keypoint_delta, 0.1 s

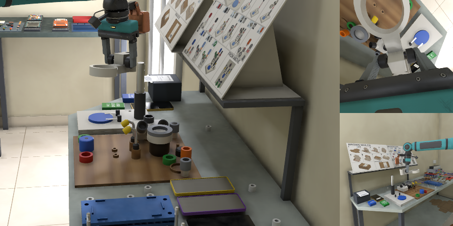R -130 386 1445, 7 100 5, -88 3 48, 78. Camera 637, 1 35 94, 100 -4 0

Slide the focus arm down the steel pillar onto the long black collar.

R497482572474500473553498528
